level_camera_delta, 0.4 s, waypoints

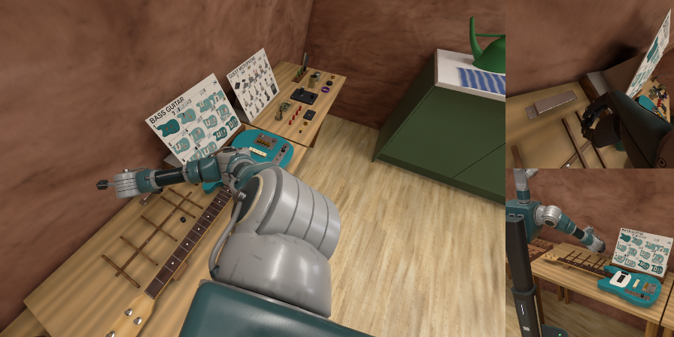R -383 666 398, -1 100 0, -3 0 100, 10, tips 15 34 124, 24 60 125, 7 60 125, -10 42 56, -22 42 51. Base. Head -74 53. Camera 770, 0 80 60, 100 0 0

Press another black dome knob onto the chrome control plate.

R637500558499549499490t501513496i498493498m500494497r500500501l501499501 B500500500
